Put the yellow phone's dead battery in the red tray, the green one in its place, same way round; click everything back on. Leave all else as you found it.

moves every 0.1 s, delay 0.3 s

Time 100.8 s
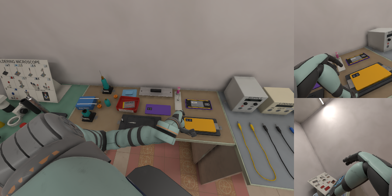C550 R620623224555492583576464446081t513490603i518589604m503590605e535610150 L541627322554584508495512401047t513501603i513420603m505464562e446619297 E537545

hold
hold
hold
hold
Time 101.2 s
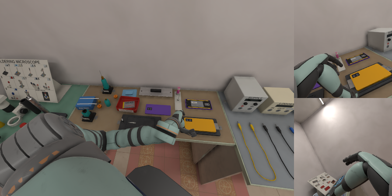C550 R620623224555492583576464446081t513490603i518589604m503590605e534610150 L541627322554584508495512401047t513501603i513420603m505464562e445619297 E537545

done
